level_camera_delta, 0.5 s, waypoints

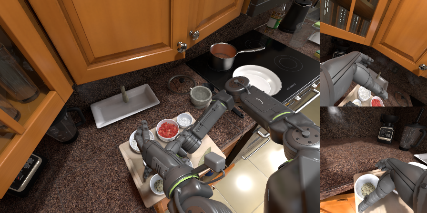R -30 737 208, -9 83 -55, -99 0 16, 81, tips 12 -19 98, 17 97 100, 3 97 101, -11 98 98, -24 94 81. L -5 355 208, 18 40 90, 97 8 -23, 81, tips 13 10 103, 18 -89 104, 3 -89 105, -11 -90 102, -24 -88 86. Camera 1752, -3 79 61, 100 4 0

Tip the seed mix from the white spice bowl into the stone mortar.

R498539486500500500500t500503502i500498501m500498501r500499501l501500500 L500500500500500500500
